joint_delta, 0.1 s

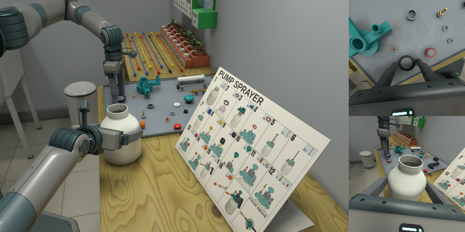R joints 57 23 -77 118 -116 37 -3, 455 188 94, 0 91 -42, 100 0 0, 117. L joints 92 106 -107 137 78 -80 41, 281 512 28, 0 0 -100, 15 -99 0, 75. Torso joints 629. Base. Camera 836 -485 593, -25 82 -51, 96 29 0

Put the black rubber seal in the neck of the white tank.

R500500499498502499499490 L500499500500501500500479 B500500500
